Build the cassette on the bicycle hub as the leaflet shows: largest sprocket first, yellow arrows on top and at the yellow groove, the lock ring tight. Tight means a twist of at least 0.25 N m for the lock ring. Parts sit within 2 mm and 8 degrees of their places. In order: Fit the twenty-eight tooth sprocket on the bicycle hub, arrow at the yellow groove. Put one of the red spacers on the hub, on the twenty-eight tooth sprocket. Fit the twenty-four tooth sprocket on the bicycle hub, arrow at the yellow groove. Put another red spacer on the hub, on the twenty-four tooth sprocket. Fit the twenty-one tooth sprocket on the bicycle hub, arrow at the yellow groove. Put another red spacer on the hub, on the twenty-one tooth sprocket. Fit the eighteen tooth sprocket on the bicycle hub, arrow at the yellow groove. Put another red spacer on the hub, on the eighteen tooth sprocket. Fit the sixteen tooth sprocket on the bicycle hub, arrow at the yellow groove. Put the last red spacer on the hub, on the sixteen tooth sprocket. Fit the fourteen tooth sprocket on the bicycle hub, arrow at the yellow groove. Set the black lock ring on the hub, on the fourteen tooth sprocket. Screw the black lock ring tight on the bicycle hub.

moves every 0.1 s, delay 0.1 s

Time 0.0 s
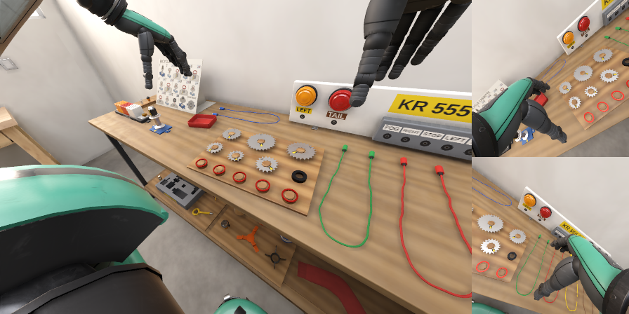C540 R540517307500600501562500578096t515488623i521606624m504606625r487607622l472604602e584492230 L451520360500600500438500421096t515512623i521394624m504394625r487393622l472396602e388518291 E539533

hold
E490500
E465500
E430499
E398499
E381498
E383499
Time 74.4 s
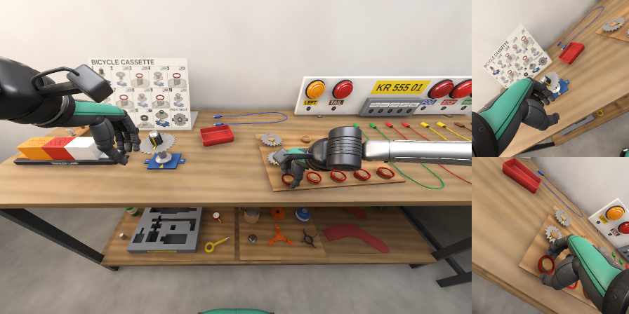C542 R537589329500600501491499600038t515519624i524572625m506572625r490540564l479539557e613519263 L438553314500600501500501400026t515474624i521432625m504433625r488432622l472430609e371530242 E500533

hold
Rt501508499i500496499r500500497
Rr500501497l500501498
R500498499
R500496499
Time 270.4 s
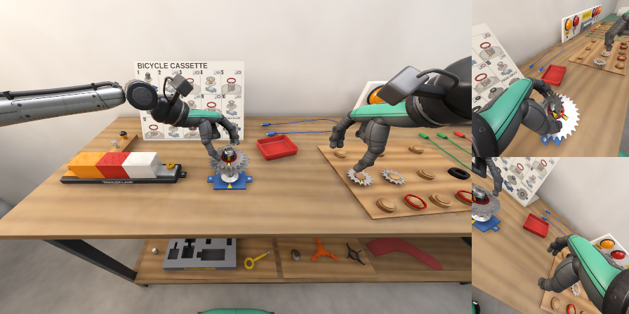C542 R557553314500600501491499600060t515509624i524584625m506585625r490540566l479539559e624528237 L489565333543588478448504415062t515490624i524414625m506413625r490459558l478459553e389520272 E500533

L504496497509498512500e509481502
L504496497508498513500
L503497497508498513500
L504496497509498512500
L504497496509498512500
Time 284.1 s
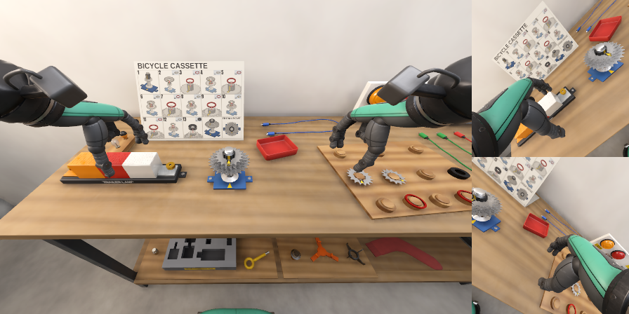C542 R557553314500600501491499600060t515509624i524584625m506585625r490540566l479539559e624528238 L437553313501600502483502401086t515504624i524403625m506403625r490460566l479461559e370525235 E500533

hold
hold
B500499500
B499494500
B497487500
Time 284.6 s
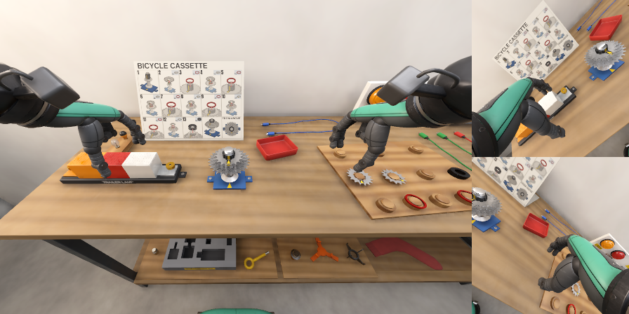C542 R557553314500600501491499600060t515509624i524584625m506585625r490540566l479539559e624528238 L437553313501600501483502401086t515504624i524403625m506403625r490460566l479461559e370526234 E500533

L502499500 B496480500
L504498499500500501500 B495473500
B493467500
B492461500
B491457499
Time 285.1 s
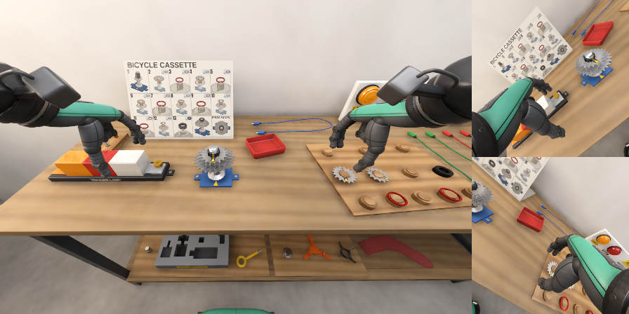C542 R557553314500600501491499600060t515509624i524584625m506585625r490540566l479539559e623528238 L437553313501600501483501401086t515504624i524403625m506403625r490460566l479461559e368526234 E500533

B491452499
B489448500
B489445500
B488443500
B488442499
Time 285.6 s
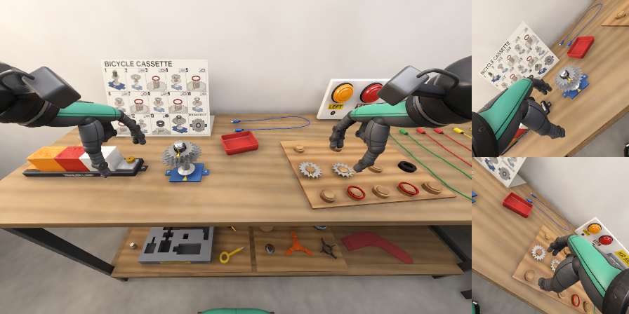C542 R557553314500600501491499600060t515509624i524584625m506585625r490540566l479539559e621528238 L437553313500600501483501401086t515504624i524403625m506403625r490460566l479461559e367526234 E500533

B488441500
L500500500 B489442499
B489443500
B489446499
B489448500
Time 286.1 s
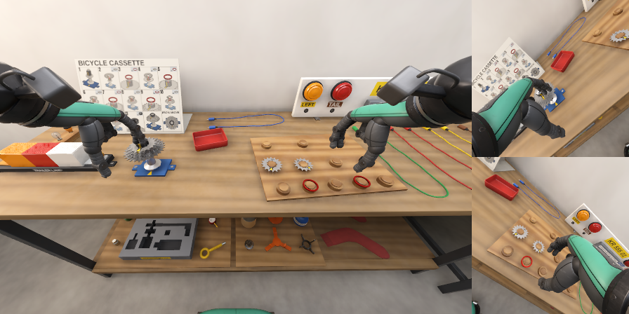C542 R557553314500600501491499600060t515509624i524584625m506585625r490540566l479539559e621528238 L437553313500600501483501401086t515504624i524403625m506403625r490460566l479461559e367526234 E500533

B490452500
B491456500
B492462499
B494468499
B495474500
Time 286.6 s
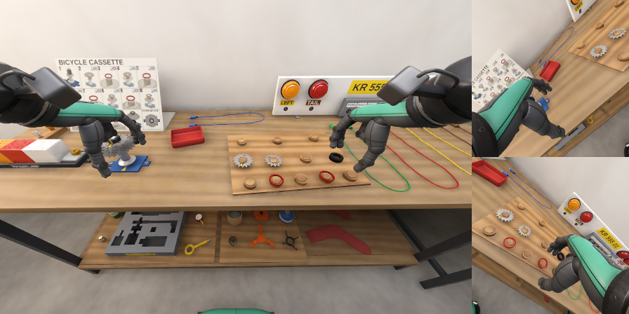C542 R557553314500600501491499600060t515509624i524584625m506585625r490540566l479539559e622528238 L436553313500600501483501401086t515504624i524403625m506403625r490460566l479461559e367526234 E500533

B496480500
B497487500
hold
hold
hold
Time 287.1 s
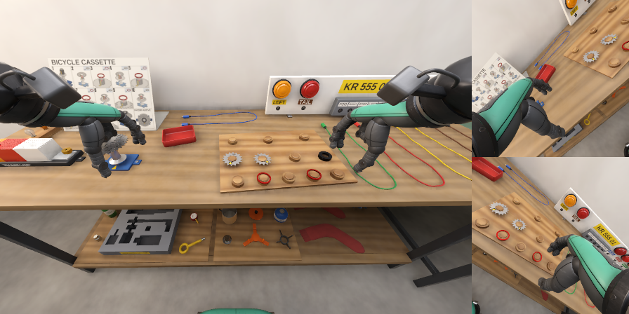C542 R557553314500600501491499600060t515509624i524584625m506585625r490540566l479539559e624528238 L436552313500600501483501401086t515504624i524403625m506403625r490460566l479461559e369526234 E500533

hold
hold
hold
R491503501
R480507503
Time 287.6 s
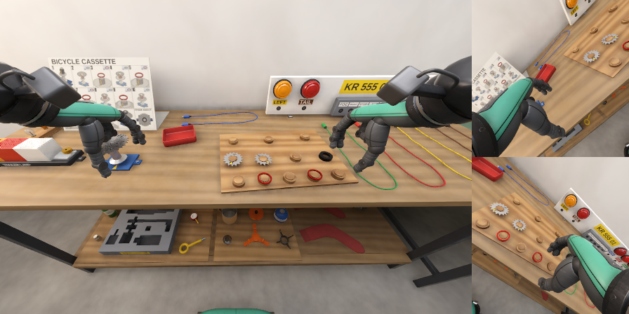C542 R556553314500600501491499600060t515509624i524584625m506585625r490540566l479539559e624528238 L437553313500600501483501401086t515504624i524403625m506403625r490460566l479461559e369526234 E500533

R469511505
R463514507
R457519509
R454523512
R456528515e475495545
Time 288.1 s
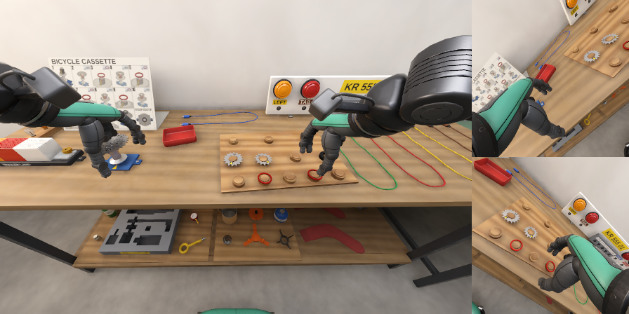C542 R539560317500600501491499600060t515509624i524584625m506585625r490540566l479539559e619525253 L437553313500600501483501401086t515504624i524403625m506403625r490460566l479461559e370526234 E500533

R461533518e473500541
R470533518
R477531517
R485524514
R489519511
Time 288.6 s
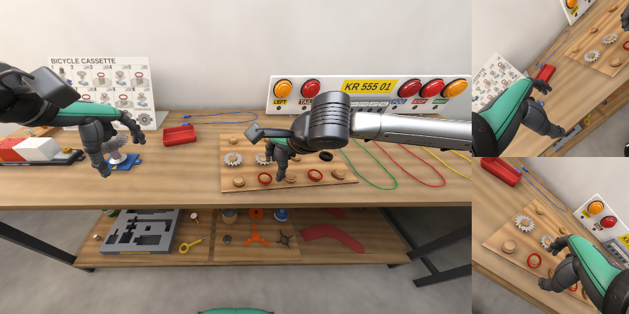C542 R522576325500600501491499600060t515509624i524584625m506585625r490540566l479539559e607526272 L437553313500600501483501401086t515504624i524403625m506403625r490460566l479461559e370526234 E500533

R494510506
hold
hold
hold
hold
R498507501
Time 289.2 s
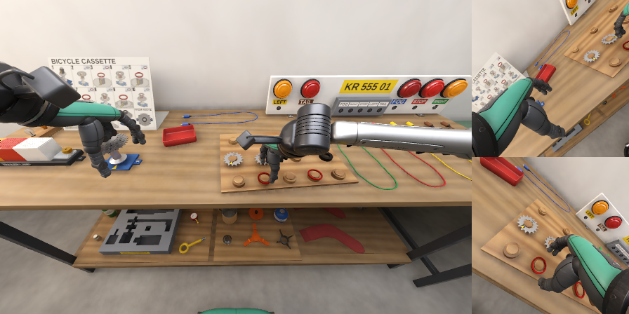C542 R520579328500600501491499600060t515509624i524584625m506585625r490540566l479539559e604528275 L437553313500600501483501401086t515504624i524403625m506403625r490460566l479461559e370526234 E500533

R496514502
R496519502
R498518501
R500514500501500499500
R500510499
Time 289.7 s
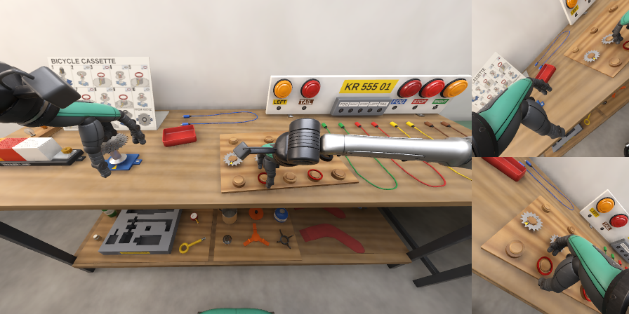C542 R518587328500600501491499600060t515509624i524584625m506585625r490540566l479539559e603531276 L437553313500600501483501401086t515504624i524403625m506403625r490460566l479461559e370526234 E500533

R500505499
hold
R500500500
hold
Rt500503500i500497500m500497500
Rt500505500i500495500m500495500
Rt500505500i500495500m500495500
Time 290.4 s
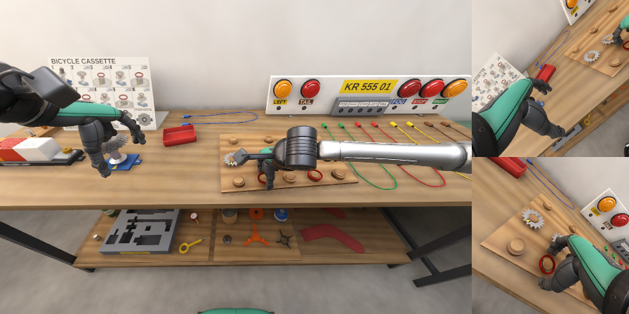C542 R518589328500600502491498600058t515510624i524583625m506583625r490540566l479539559e603532277 L437553313500600501483501401086t515504624i524403625m506403625r490460566l479461559e370526234 E500533

Rt500505500i500495500m500495500
Rt500504500i500495500m500495500
Rt500504500i500495500m500495500
Rt499504500i500495500m500495500
Rt499504500i500495500m500495500
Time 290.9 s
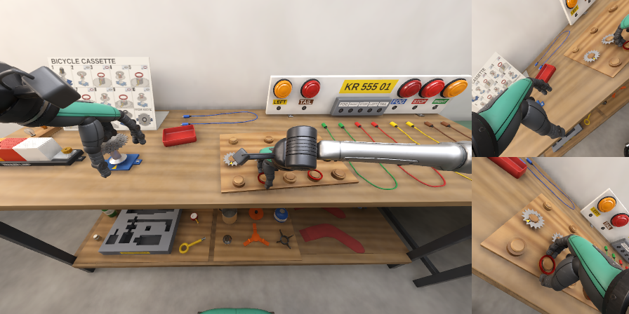C542 R518589328500600502491498600043t516517624i524575625m506575625r490540566l479539559e603532277 L437553313500600501483501401086t515504624i524403625m506403625r490460566l479461559e370526234 E500533

Rt500504500i500495500m500495500
Rt500499500i499500500m500499500
Rt501505499i500499499m500499499r500500499l500500499
Rt501508499i500498499m500498499r500500497l501500497
hold
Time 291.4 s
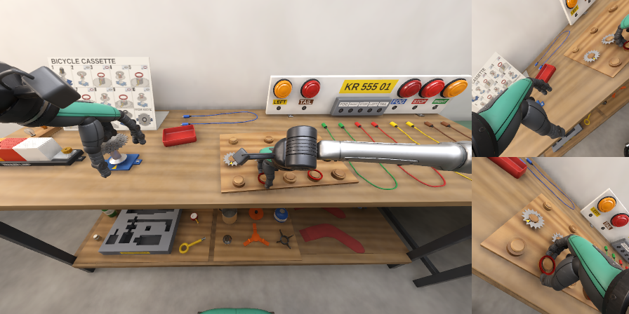C542 R518589328500600502491498600039t515518624i524573625m506573625r490540566l478539559e603532277 L437553313500600501483501401086t515504624i524403625m506403625r490460566l479461559e370526234 E500533

Ri500496500m500497499r500500497
Ri499496500m500496499r500500497l500500498
Rt500506499l500500498
Rr500500497l500500498
R500499500r500500497l501501498
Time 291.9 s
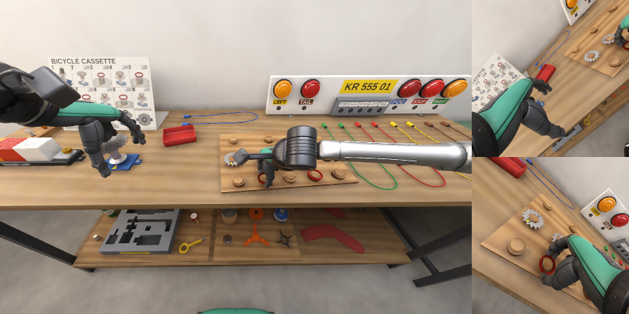C542 R518589328500600502491498600038t515519624i524572625m506572625r490540561l479539555e603532277 L437553313500600501483501401086t515504624i524403625m506403625r490460566l479461559e370526234 E500533

R500498500
R500496500
R500495500t500507499r500501499l500501499
R500494500
R500492500
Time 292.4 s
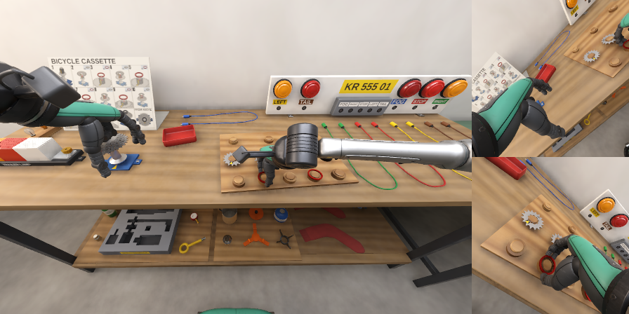C542 R518587328500600502491498600038t515519624i524572625m506572625r490540559l479541553e603531277 L437553313500600501483501401086t515504624i524403625m506403625r490460566l479461559e370526234 E500533

R500489500r499501499
R501483500
R502476500 L502500500
R508467502 L510502502
R516461505 L520505505
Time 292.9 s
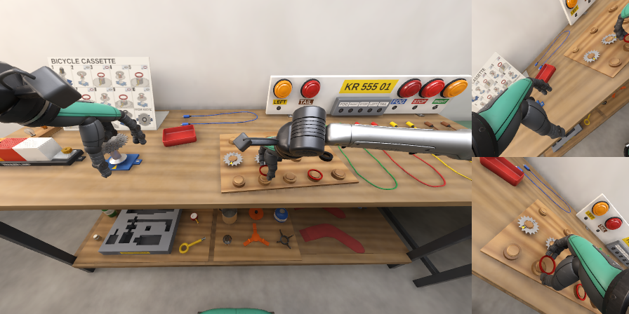C542 R519579328500600502491498600038t515519624i524572625m506572625r490541558l479541553e603529276 L437553313500600501484501401086t515504624i524403625m506403625r490460566l479461559e370526234 E500533

R528457509e515485481 L532507508
R538457511e519486475 L541509511
R548463510 L549510513
R553471507 L554512515
R552479505 L556514517e538469550
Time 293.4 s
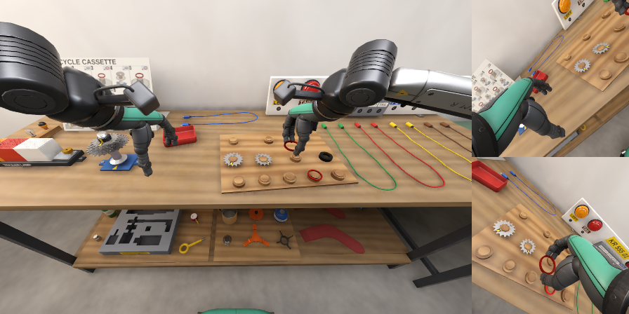C542 R537559333501600502491498600038t515519624i524572625m506572625r490541558l479541553e612523266 L456557319500600501484501401086t515504624i524403625m506403625r490460566l479461559e376514249 E500533

R546484504500500501500 L555516520e543474548
R536489502 L551519527e545483546
R527492501 L545523533e545494543
R514495501 L539525538e542502538
R505499501 L532527540e540508533
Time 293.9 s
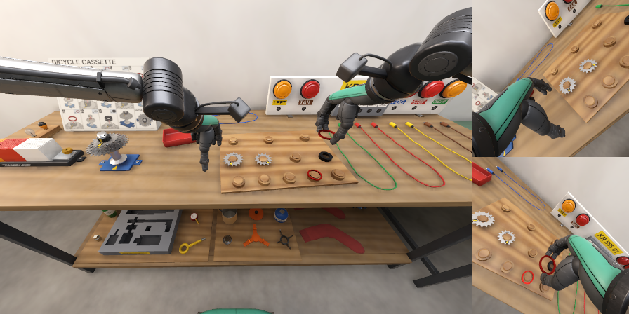C542 R556553334499600502491498600038t515519624i524572625m506572625r490541558l479541553e619525252 L482567332500600501483501401086t515504624i524403625m506403625r490460566l479461559e397503273 E500533

L526524538e535511527
L521521534e528512521
L517516527e522512516
L512511520e518508511
L506506511
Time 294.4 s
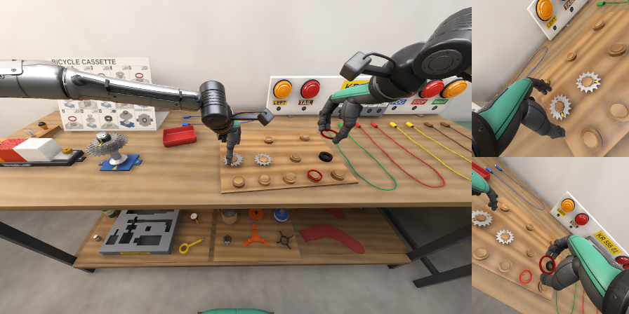C542 R557553335500600502491498600038t515519624i524572625m506572625r490541558l479541553e620525252 L494579348500600501483501401086t515504624i524403625m506403625r490460566l479461559e414508286 E500533

L501502505
hold
hold
hold
hold
